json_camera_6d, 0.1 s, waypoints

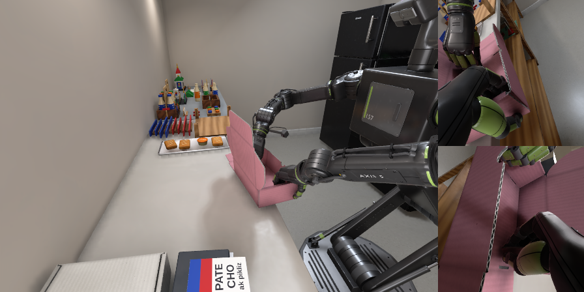R 116 90 833, -39 82 43, -10 42 -90, 0, tips 14 43 124, 21 55 125, 4 54 125, -12 54 121, -28 54 108. L 242 152 684, 9 83 55, 30 50 -81, 21, tips 16 -31 123, 21 -67 126, 4 -68 126, -12 -69 121, -27 -66 109. Base. Camera 1312, -5 -90 -44
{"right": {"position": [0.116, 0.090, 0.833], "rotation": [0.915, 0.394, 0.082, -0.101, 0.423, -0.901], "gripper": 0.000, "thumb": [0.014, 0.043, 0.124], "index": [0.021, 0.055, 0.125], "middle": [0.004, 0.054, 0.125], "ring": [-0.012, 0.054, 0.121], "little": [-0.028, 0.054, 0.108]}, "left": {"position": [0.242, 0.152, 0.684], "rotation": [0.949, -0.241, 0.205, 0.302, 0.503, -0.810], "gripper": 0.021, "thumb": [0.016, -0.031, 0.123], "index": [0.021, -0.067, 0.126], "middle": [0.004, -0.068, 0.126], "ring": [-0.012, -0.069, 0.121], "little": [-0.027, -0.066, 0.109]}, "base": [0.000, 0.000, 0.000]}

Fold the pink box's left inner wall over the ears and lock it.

{"right": {"position": [0.115, 0.092, 0.834], "rotation": [0.916, 0.393, 0.083, -0.101, 0.424, -0.900], "gripper": 0.001, "thumb": [0.020, 0.078, 0.103], "index": [0.019, 0.034, 0.115], "middle": [0.005, 0.044, 0.120], "ring": [-0.012, 0.050, 0.119], "little": [-0.028, 0.054, 0.108]}, "left": {"position": [0.241, 0.154, 0.684], "rotation": [0.949, -0.240, 0.207, 0.303, 0.495, -0.815], "gripper": 0.006, "thumb": [0.018, -0.050, 0.117], "index": [0.020, -0.052, 0.122], "middle": [0.005, -0.060, 0.123], "ring": [-0.012, -0.068, 0.121], "little": [-0.028, -0.065, 0.109]}, "base": [0.000, -0.001, 0.000]}
